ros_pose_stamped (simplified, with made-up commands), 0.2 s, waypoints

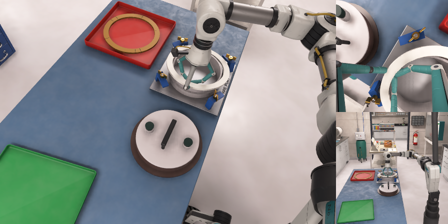R 461 -399 54, 1 14 -99, 1 -99 -14, 16, tips 0 -19 164, 5 10 163, -7 11 163. Base. Camera 391 167 794, 11 -51 -85, -92 -38 10
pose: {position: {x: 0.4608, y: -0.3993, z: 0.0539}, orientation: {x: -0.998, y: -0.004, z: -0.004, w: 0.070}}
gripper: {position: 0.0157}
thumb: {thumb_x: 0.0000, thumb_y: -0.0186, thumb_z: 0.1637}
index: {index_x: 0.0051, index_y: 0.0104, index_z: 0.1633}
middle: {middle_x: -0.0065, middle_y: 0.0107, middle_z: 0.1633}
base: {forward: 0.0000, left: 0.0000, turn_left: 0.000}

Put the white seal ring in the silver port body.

pose: {position: {x: 0.4612, y: -0.3941, z: 0.0462}, orientation: {x: -0.998, y: -0.004, z: -0.007, w: 0.066}}
gripper: {position: 0.0007}
thumb: {thumb_x: 0.0000, thumb_y: -0.0003, thumb_z: 0.1547}
index: {index_x: -0.0046, index_y: -0.0028, index_z: 0.1541}
middle: {middle_x: 0.0032, middle_y: -0.0024, middle_z: 0.1547}
base: {forward: 0.0000, left: -0.0001, turn_left: 0.000}
